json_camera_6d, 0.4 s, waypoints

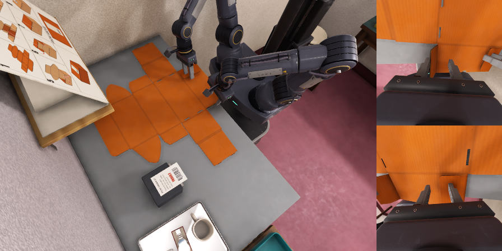R 2 -258 1078, 13 66 74, -54 -58 61, 45. L 117 -124 967, -14 31 94, -54 -82 19, 47. Base. Camera 1685, 5 -44 -90
{"right": {"position": [0.002, -0.258, 1.078], "rotation": [-0.832, 0.477, -0.281, -0.539, -0.579, 0.612], "gripper": 0.045}, "left": {"position": [0.117, -0.124, 0.967], "rotation": [-0.829, 0.483, -0.281, -0.542, -0.818, 0.192], "gripper": 0.047}, "base": [0.000, 0.000, 0.000]}

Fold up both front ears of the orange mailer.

{"right": {"position": [0.004, -0.254, 1.082], "rotation": [-0.832, 0.481, -0.276, -0.535, -0.567, 0.627], "gripper": 0.045}, "left": {"position": [0.082, -0.155, 1.017], "rotation": [-0.831, 0.480, -0.283, -0.502, -0.865, 0.009], "gripper": 0.045}, "base": [0.000, 0.000, -0.001]}
